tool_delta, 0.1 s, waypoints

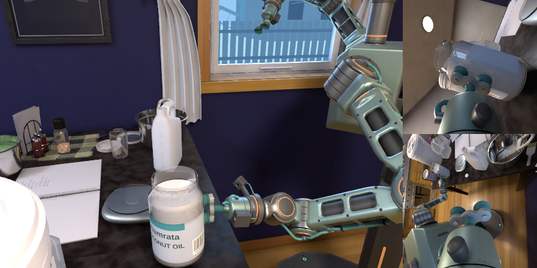R 237 41 1220, -41 72 -56, -41 40 82, 40. L 1 385 530, -94 -20 -26, -20 98 -5, 0. Camera 510, 0 37 93, 100 0 0

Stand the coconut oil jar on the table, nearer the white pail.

R500501500 L500519497502500500500
